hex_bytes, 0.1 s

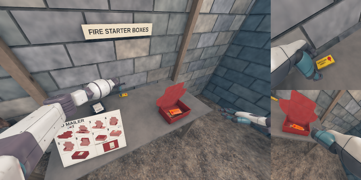R 606 533 292, -1 100 0, 3 0 100, 50, tips 77 112 85, 38 177 120, 6 189 125. L -180 687 827, 13 99 4, 28 0 -96, 80, tips 21 -8 153, 30 -108 155, 6 -109 155. Base. Camera 1553, 0 62 78, 100 0 0

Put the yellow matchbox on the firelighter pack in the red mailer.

8008008008008008009327CD8007EF80080080080080080080080080080080080051B800800800800800800800800800800800800
